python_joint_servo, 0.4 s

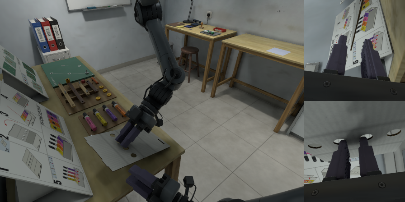R joints -17 33 -74 90 58 -6 29, 225 -142 881, 84 17 -51, -20 98 0, 19. L joints 0 19 -64 54 -1 59 76, 251 -11 882, 40 -91 8, 36 7 -93, 26. Torso joints 659. Base. Camera 348 253 1332, -42 -69 -58, -85 52 -1
right.servo_j([-0.304, 0.576, -1.287, 1.566, 1.007, -0.101, 0.508])
right.gripper.move(0.019)
left.servo_j([-0.008, 0.338, -1.112, 0.940, -0.023, 1.026, 1.322])
left.gripper.move(0.026)
torso.move(0.659)
base.move(0.000, 0.000, 0.000)

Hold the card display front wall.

right.gripper.move(0.000)
left.servo_j([-0.001, 0.325, -1.116, 0.938, -0.023, 1.011, 1.315])
